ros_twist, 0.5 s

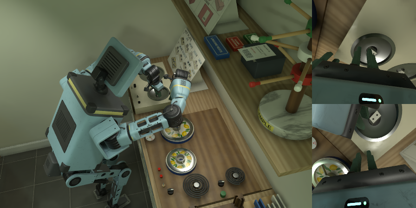R 566 -62 104, -19 26 -95, 75 66 3, 18. L 517 19 91, 17 2 -99, -13 99 0, 18. Base. Camera -163 -1241 1420, 33 63 -70, 86 -51 -6

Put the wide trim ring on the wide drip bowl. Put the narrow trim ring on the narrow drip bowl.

right_twist: {linear: {x: 0.000, y: 0.000, z: 0.000}, angular: {x: 0.00, y: 0.00, z: 0.00}}
right_gripper: {position: 0.018}
left_twist: {linear: {x: 0.000, y: 0.001, z: 0.000}, angular: {x: 0.00, y: 0.00, z: 0.00}}
left_gripper: {position: 0.018}
cmd_vel: {linear: {x: -0.013, y: -0.035}, angular: {z: -0.185}}
